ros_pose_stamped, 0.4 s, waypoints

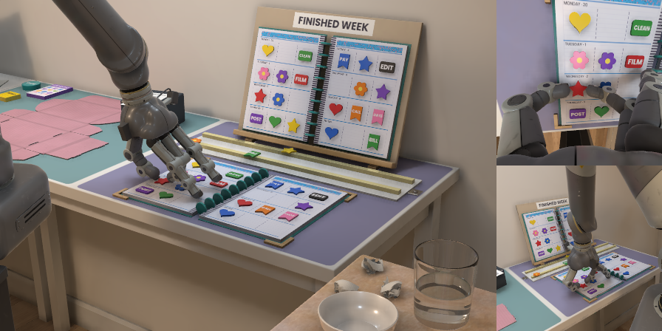R 426 -201 16, 15 -19 -97, -43 -90 11, 26, tips 0 -28 158, 30 112 168, 0 22 161, -30 111 168. Base. Camera -916 -667 589, 91 20 -36, 21 -98 -2
pose: {position: {x: 0.4257, y: -0.2010, z: 0.0158}, orientation: {x: 0.969, y: -0.215, z: 0.092, w: 0.076}}
gripper: {position: 0.0265}
thumb: {thumb_x: 0.0000, thumb_y: -0.0278, thumb_z: 0.1581}
index: {index_x: 0.0303, index_y: 0.1116, index_z: 0.1676}
middle: {middle_x: 0.0000, middle_y: 0.0220, middle_z: 0.1606}
ring: {ring_x: -0.0303, ring_y: 0.1110, ring_z: 0.1676}
base: {forward: 0.0000, left: 0.0000, turn_left: 0.000}

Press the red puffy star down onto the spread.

pose: {position: {x: 0.4272, y: -0.1983, z: 0.0208}, orientation: {x: 0.973, y: -0.216, z: 0.059, w: 0.052}}
gripper: {position: 0.0394}
thumb: {thumb_x: 0.0000, thumb_y: -0.0324, thumb_z: 0.1581}
index: {index_x: 0.0303, index_y: 0.1211, index_z: 0.1599}
middle: {middle_x: 0.0000, middle_y: 0.0303, middle_z: 0.1606}
ring: {ring_x: -0.0303, ring_y: 0.1214, ring_z: 0.1598}
base: {forward: -0.0001, left: 0.0000, turn_left: 0.000}
